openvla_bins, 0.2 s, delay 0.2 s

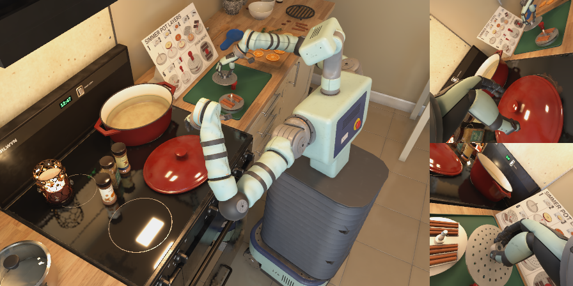R 45 -306 1669, -7 70 71, -100 -2 -8, 13, tips 13 26 104, 20 51 105, 4 52 105. L -65 -28 1274, -1 70 71, 54 60 -59, 62, tips 13 -2 104, 20 -77 106, 5 -76 105. Base. Camera 1996, 1 -70 -71

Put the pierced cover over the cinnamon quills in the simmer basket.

136 148 115 128 103 103 1 128 128 128 128 128 128 128 128 128 128 128 128 128 128 128 197 128 128 128 128 128 128 128 128 128 128 128 128
